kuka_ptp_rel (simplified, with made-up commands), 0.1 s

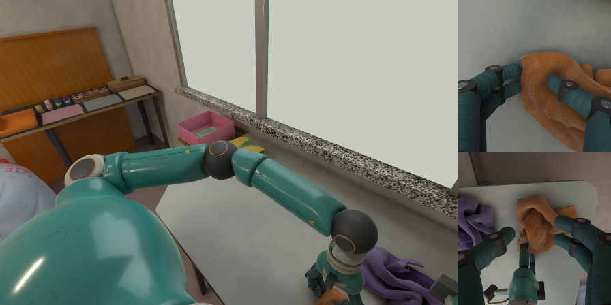R joints 122 121 -67 119 -65 101 31, 375 -419 169, 1 2 -100, -100 0 -1, 45, tips 0 -31 145, 12 30 147, -12 30 147. L joints 139 -4 -85 53 -76 83 -4, 405 -267 18, 0 -1 -100, 1 -100 1, 29, tips 0 23 143, 12 -23 146, -12 -23 146. Torso joints 274. Base. Camera 106 -339 598, 49 67 -56, 77 -64 -8

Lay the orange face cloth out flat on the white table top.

R: PTP_REL {A1 -0.01, A2 0.04, A3 -0.03, A4 -0.01, A5 0.00, A6 -0.02, A7 -0.05}
R: GRIP(44.3)
L: PTP_REL {A1 0.05, A2 -0.47, A3 0.04, A4 -0.78, A5 0.02, A6 0.11, A7 -0.29}
L: GRIP(18.5)
L: SET_index({index_x 0.0, index_y 2.3, index_z 0.5})
L: SET_middle({middle_x 0.0, middle_y 2.3, middle_z 0.5})
